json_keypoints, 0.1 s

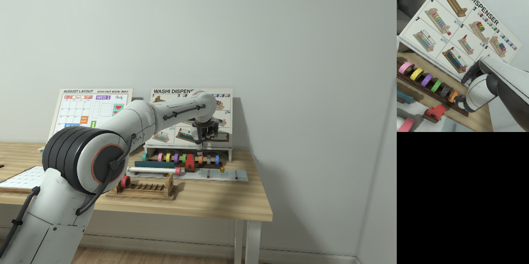R 850 -143 870, 26 1 -97, 96 8 26, 29, tips 22 31 176, 22 102 178, 9 61 105, -14 57 94, -30 55 85. Base. Camera -18 -298 1169, 95 18 -25, 18 -98 -1
{"arm": {"points": [819.6, -145.0, 986.0, 826.9, -145.2, 863.7, 873.9, -141.2, 876.3], "thumb": [21.6, 31.4, 176.1], "index": [21.7, 101.7, 177.7], "middle": [9.1, 61.5, 105.3], "ring": [-14.1, 57.1, 93.6], "little": [-30.0, 55.2, 84.9]}, "base": [0.0, 0.0, 0.000]}

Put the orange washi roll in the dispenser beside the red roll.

{"arm": {"points": [819.1, -144.5, 982.9, 827.6, -145.1, 860.7, 874.3, -141.3, 873.7], "thumb": [21.7, 31.3, 176.1], "index": [21.6, 100.8, 177.7], "middle": [9.0, 61.8, 105.0], "ring": [-14.2, 57.2, 93.5], "little": [-29.6, 55.1, 85.0]}, "base": [0.2, 0.1, 0.000]}
